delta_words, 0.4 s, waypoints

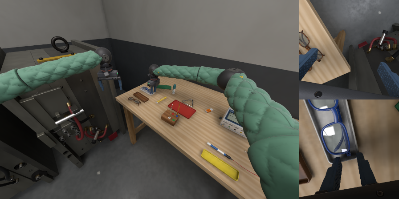R 37 516 781, 0 100 0, 72 0 69, 28. L -258 361 587, 0 100 0, -100 0 -9, 110. Camera 1348, 0 62 79, 100 0 0

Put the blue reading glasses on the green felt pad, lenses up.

R away 1 tipaway 0 close 8 L up 1 tipaway 0
